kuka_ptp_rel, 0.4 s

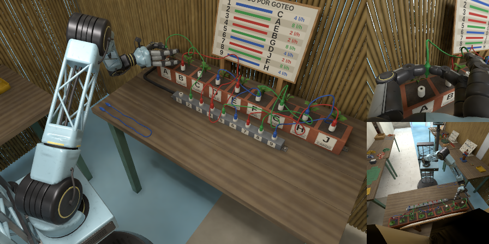R joints -31 50 19 95 55 -80 52, 837 443 197, 98 -21 -1, -21 -98 -1, 6, tips 0 -17 158, 30 94 176, 0 12 160, -30 94 176. Torso joints 450. Base. Camera 120 -594 953, 42 56 -72, 76 -65 -6

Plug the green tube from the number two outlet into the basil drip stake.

PTP_REL {A1 -0.79, A2 2.68, A3 -0.18, A4 -2.19, A5 -0.33, A6 -0.59, A7 0.24}
GRIP(0.0)
